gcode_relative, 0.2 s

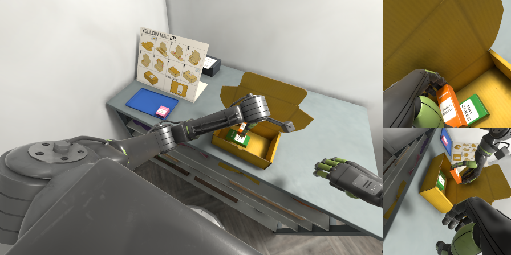R 418 -266 132, 45 -2 -89, 25 96 11, 30, tips 14 24 124, 21 69 125, 4 69 125, -13 70 122, -27 72 109. L 508 15 115, 0 6 -100, -100 2 0, 80, tips 15 -1 124, 21 -96 125, 4 -97 125, -13 -91 122, -27 -91 109. Base. Head 29 54. Camera 86 34 607, 51 29 -81, 49 -87 0

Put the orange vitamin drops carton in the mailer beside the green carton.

T1 G91 G1 X0.0 Y0.0 Z0.0 A0.0 B0.0 C0.0 S30.0
T2 G91 G1 X-0.4 Y-47.9 Z-1.6 A-0.3 B0.2 C-0.4 S65.0
